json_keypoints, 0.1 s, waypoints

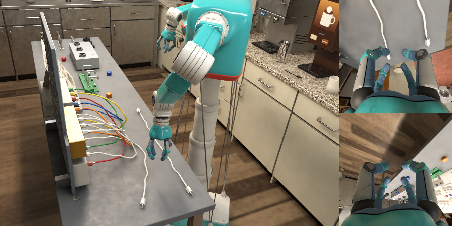R 305 -331 244, 22 -10 -97, 92 35 17, 38, tips 0 -25 123, 26 0 123, 0 26 123, -26 0 123. L 139 493 132, -3 25 -97, -63 -75 -18, 37, tips 0 25 123, 26 0 124, 0 -25 123, -25 0 123. Base. Camera -42 1386 881, 14 -84 -52, -98 -21 6
{"right": {"points": [279.0, -319.2, 360.4, 278.5, -341.5, 239.1, 331.5, -321.3, 248.8], "thumb": [0.0, -25.3, 123.2], "index": [25.6, 0.0, 123.3], "middle": [0.0, 25.6, 123.2], "ring": [-25.5, 0.0, 123.0]}, "left": {"points": [142.2, 462.7, 248.3, 121.1, 471.5, 127.1, 157.2, 514.4, 137.3], "thumb": [0.0, 25.1, 123.2], "index": [25.6, 0.0, 123.6], "middle": [0.0, -25.3, 123.1], "ring": [-25.5, 0.0, 123.1]}, "base": [0.0, 0.0, 0.000]}

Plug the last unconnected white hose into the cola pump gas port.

{"right": {"points": [279.3, -319.2, 360.2, 278.6, -341.6, 238.8, 332.1, -321.3, 248.6], "thumb": [0.0, -25.8, 123.3], "index": [25.8, 0.0, 123.4], "middle": [0.0, 26.0, 123.6], "ring": [-25.4, 0.0, 123.1]}, "left": {"points": [105.8, 465.1, 228.3, 83.3, 470.2, 107.0, 112.6, 518.8, 117.3], "thumb": [0.0, 25.4, 123.8], "index": [25.5, 0.0, 123.6], "middle": [0.0, -26.4, 122.8], "ring": [-25.9, 0.0, 123.2]}, "base": [-0.7, 0.1, 0.000]}
